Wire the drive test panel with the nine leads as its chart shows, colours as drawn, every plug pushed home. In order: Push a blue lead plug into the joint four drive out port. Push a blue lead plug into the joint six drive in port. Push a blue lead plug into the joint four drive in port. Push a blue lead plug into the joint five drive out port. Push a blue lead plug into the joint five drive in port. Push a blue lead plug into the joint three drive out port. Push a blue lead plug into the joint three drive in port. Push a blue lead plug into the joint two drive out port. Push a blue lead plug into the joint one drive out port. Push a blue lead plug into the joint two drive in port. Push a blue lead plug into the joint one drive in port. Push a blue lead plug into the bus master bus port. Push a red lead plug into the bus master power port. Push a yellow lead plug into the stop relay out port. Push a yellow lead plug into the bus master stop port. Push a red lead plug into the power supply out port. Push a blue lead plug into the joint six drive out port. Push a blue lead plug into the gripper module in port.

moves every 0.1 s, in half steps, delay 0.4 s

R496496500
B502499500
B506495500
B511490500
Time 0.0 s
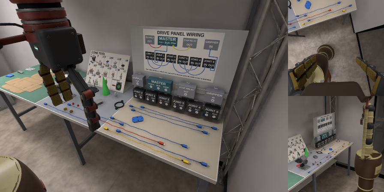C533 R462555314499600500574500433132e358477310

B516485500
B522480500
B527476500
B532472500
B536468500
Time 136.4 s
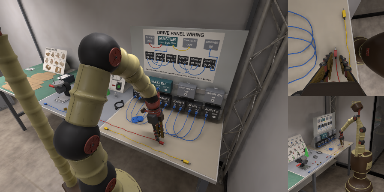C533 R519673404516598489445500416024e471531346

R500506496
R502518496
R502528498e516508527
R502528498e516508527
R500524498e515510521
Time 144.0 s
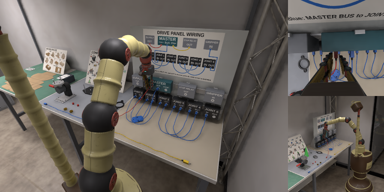C533 R507636491509598517589500454024e473541381

R488422473
R493420478
R494434464500504500500
R492454437500506500500
R488476411498512502500
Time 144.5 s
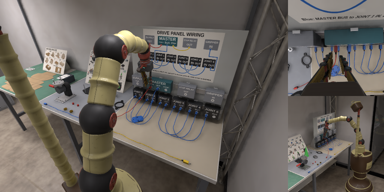C533 R505626486509598518589500454024e471537375

R487492395498516502500
R485506389498522500500
R485512387500528500500
R489514387498536502500
R499516388498540502500
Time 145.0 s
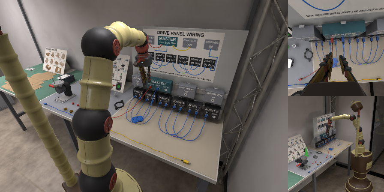C533 R502614471510598517585500448024e468530361

R513522391498546500500
R527526394498552500500
R541530400498556502500
R554534407498558502500
R568536416498558500500
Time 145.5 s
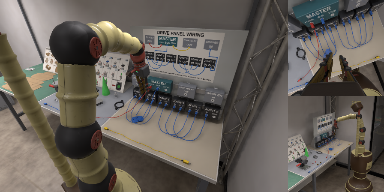C533 R500619442514598514566501425024e461524337

R575536423498558500500
R577538425498558500500
R579536427498556498500
R577538425498552498500
R575538421498546500500
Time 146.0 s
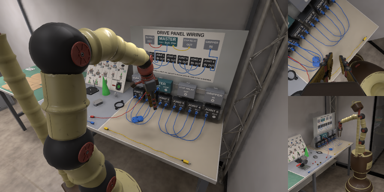C533 R514628417518598505520501402024e458523325

R572538416498540498500
R566538414500534498500
R556540409500528498500
R548540407498522498500
R538548414498514498500
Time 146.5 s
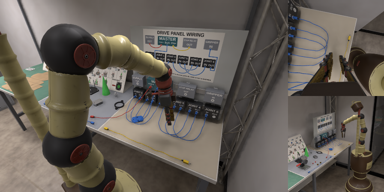C533 R534639398517598495473500404024e462524328

R529558430498510498500
R519568455
R509576479
R504572494
R502560500
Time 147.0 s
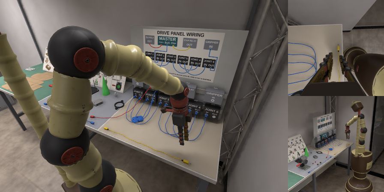C533 R546651375516598492454500411024e465525327

R500546500
R498532498
R498516498
hold
hold
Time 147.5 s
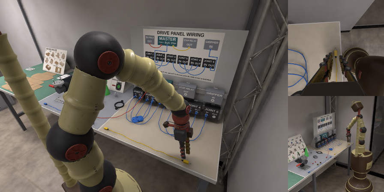C533 R548670371516598491452500412024e474529333

R500508500
R502520500
R502528500
R502528500
R500522498
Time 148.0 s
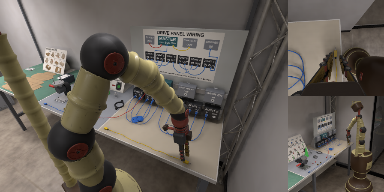C533 R548673371517598491453500412024e477530335

R498516498
hold
R500500498
R500498498
R500498498500500500476
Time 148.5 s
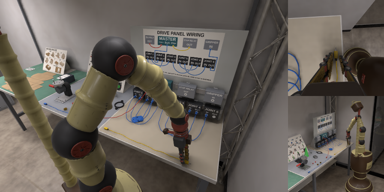C533 R548681371517598491453500412024e481532338

hold
hold
hold
hold
hold
hold
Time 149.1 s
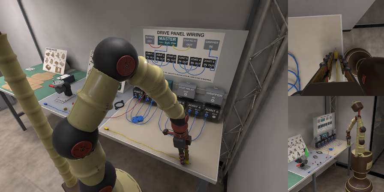C533 R549682371517598491453500412023e482533339

hold
hold
hold
R498482500
R498466504
